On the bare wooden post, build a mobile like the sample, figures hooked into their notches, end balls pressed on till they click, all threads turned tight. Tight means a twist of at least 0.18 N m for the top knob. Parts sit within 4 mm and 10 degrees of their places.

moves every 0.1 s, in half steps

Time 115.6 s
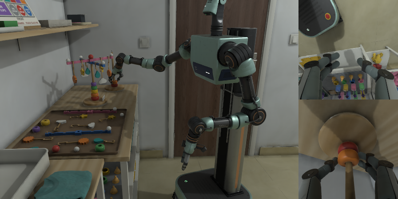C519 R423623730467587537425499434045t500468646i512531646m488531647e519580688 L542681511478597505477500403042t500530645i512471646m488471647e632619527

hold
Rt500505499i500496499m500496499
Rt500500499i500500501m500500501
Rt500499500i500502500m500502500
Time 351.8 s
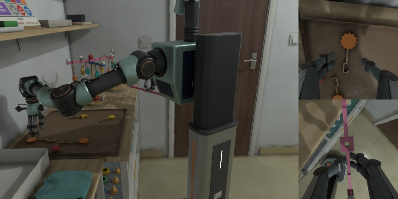C519 R498622656500600501571499570001t500490645i512509646m488509646e546584595 L359624508499600499493501600063t500541646i512461647m488461647e422570456

L458472506497502503500m500499500
L456496499497510501500
L467510491501508498500
L482514485501504496500
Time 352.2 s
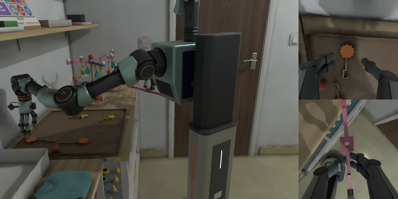C519 R498622656500600501571499570001t500490645i512509646m488509646e546584595 L351624507500600498497502600064t500541646i512460647m488460647e420575468

L494508487
hold
hold
hold
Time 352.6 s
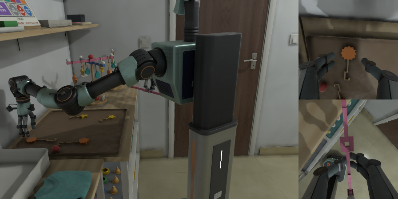C519 R498622656500600501571499570001t500490645i512509646m488509646e546584595 L350625506501600498498502600064t500541646i512460647m488460647e420575469

L503502499
L503510497
L503520497499500502500
L503526497
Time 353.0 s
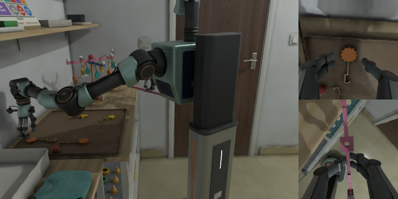C519 R498622656500600501571499570001t500490645i512509646m488509646e546584595 L350628506500600498498502600064t500541646i512460647m488460647e420576469

L503530499501500503500
L504532499
L504528499
L504522499
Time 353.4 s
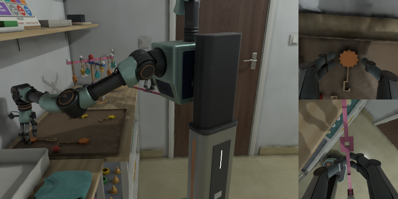C519 R498622656500600501571499570001t500490645i512509646m488509646e546584595 L350635506499600498498502600064t500541646i512460647m488460647e421578470

L503514499
L503506497
L503500497
hold
L504500499
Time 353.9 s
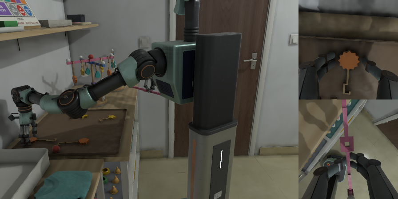C519 R498622656500600501571499570001t500490645i512509646m488509646e546584595 L350637506499600499498501600064t500541646i512460647m488460647e422579470

hold
Lt500496500i500504500m500504500
Lt500488500i500512500m500512500
Li500512500m500512500
Lt500488500i500511500m500511500
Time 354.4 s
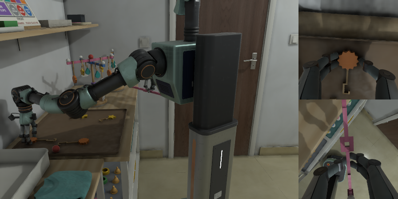C519 R498622656500600501571499570001t500490645i512509646m488509646e546584595 L350637506499600499498501600048t500534646i512469647m488469647e422579470

Rt500523488i500479489m500480490 Lt500497499i500502499m500502499
Lt500494498i500503499m500503499
Lt500492498i500504499m500504499
L503496497t500491498i500506499m500506499
L503490497498502499500
L503474499
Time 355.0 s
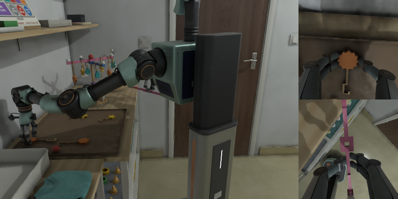C519 R498622656500600501571499570001t500490645i512509646m488509646e546584595 L350636506500600498498502600047t500533645i512469647m488469647e421579470

L503458499498500499500
L503446499
L504440499
L504452499
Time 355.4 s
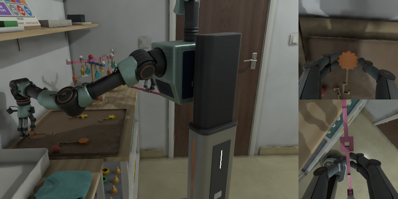C519 R498622656500600501571499570001t500490645i512509646m488509646e546584595 L350627506500600497499503600047t500533645i512469647m488469647e420575469

L503466499
hold
L504492499
hold
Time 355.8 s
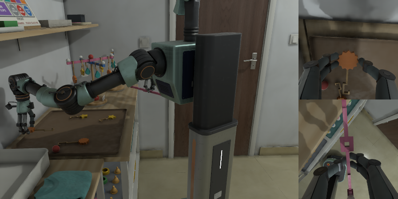C519 R498622656500600501571499570001t500490645i512509646m488509646e546584595 L350622506500600497498503600047t500533645i512469647m488469647e419574469

hold
L503498497
hold
R503494499 L503494499
R503482499e499480502 L504482499e500486506
R503466499e499462502 L504466499e500470506
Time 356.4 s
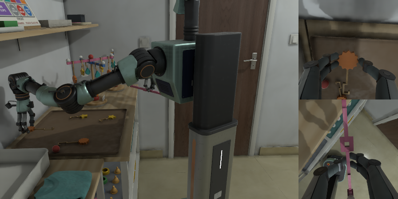C519 R498620656500600501571499570001t500490645i512509646m488509646e546583595 L350620506500600497498503600047t500533645i512469647m488469647e419573469

R503450499e499452502 L505450498e501456504
R505444498e499450504 L505442498e498456506
R503446499e499450504 L503444497e498456506
R503452499e499452504 L503452499e500458506
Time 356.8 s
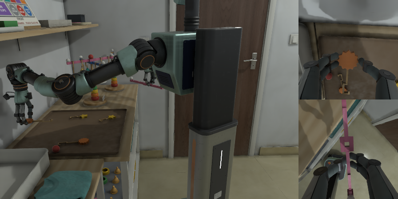C519 R498609656500600501571499570001t500490645i512509646m488509646e546574595 L350609506500600497498503600047t500533645i512469647m488469647e419563469

R503458499e499454502 L504458499e500460506
R503456499e499454502 L504456499e500460506
R504460499e499454502 L504458499e500460506
R504470499e502460501 L504468499e502466507
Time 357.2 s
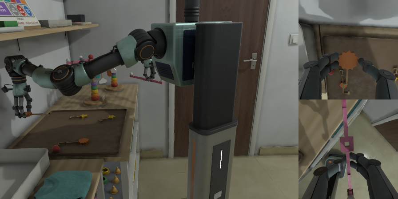C519 R498600656500600501571499570001t500490645i512509646m488509646e546564595 L350601506500600497498503600047t500533645i512469647m488469647e419554469

hold
hold
hold
hold
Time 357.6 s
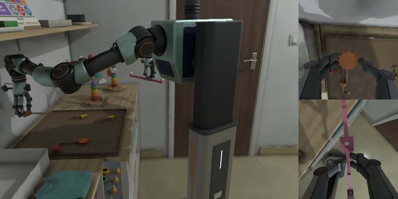C519 R498600656500600501571499570001t500490645i512509646m488509646e546562595 L350600506500600497499503600047t500533645i512469647m488469647e420552469

L503494497
B500498500
B502490500
B506476500
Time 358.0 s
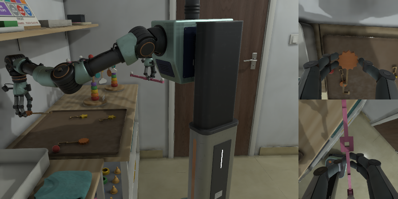C519 R499599657501600501571499570001t500490645i512509646m488509646e547562596 L351601507500600498498502600047t500533645i512469647m488469647e421551470

B510461500
B512450500
B513446499
B513448499
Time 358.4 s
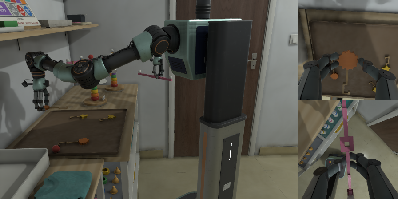C519 R516600674500600500571500570001t500490645i512509646m488509646e561562610 L368599524500600497499503600047t500533645i512469647m488469647e435552484

B511456500
B507470500
B503486500
hold
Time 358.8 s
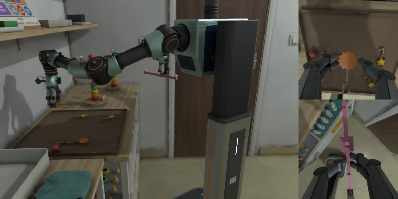C519 R524600681500600500571500570001t500490645i512509646m488509646e571562620 L376599532500600497499503600047t500533645i512469647m488469647e445551494

hold
hold
hold
hold
